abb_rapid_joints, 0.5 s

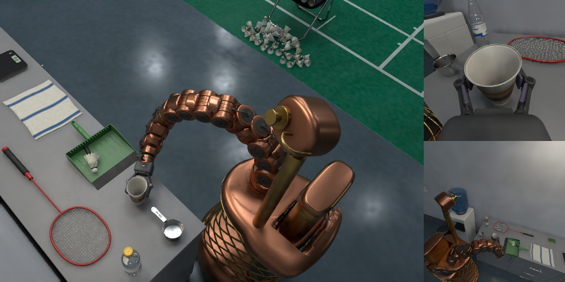R joints -9 20 -12 23 -92 -31 -150, 383 442 80, -55 82 -17, 84 54 -10, 72. Torso joints 603. Camera -172 774 1383, 33 -47 -82, -72 -69 10
MoveAbsJ [-9.2,20.3,-12.0,22.9,-92.2,-31.0,-149.8], vmax, fine, tool0;
g_MoveTo 71.9;
Set_torso [602.9];

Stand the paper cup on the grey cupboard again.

MoveAbsJ [-9.1,20.5,-12.1,22.8,-92.1,-30.9,-149.9], vmax, fine, tool0;
g_MoveTo 70.5;
